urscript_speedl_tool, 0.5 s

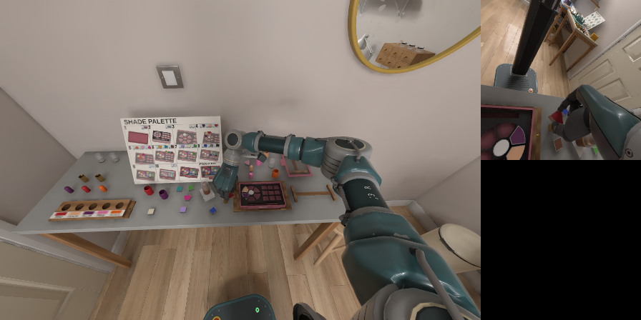R -43 550 339, -1 100 0, -43 0 -90, 11, tips 15 28 124, 15 65 126, 6 44 70, -10 40 63, -21 40 57. Base. Camera 629, 0 72 69, 100 0 0

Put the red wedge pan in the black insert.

speedl(in_tool([0.000, 0.000, 0.000, 0.00, 0.00, 0.00]), a=5)
rq_move(255)
set_thumb([0.000, 0.000, 0.000])
set_index([0.000, 0.000, 0.000])
set_middle([0.000, 0.000, 0.000])
set_ring([0.000, 0.000, 0.000])
set_little([0.000, 0.000, 0.000])
set_base([0.207, 0.086, -0.287])
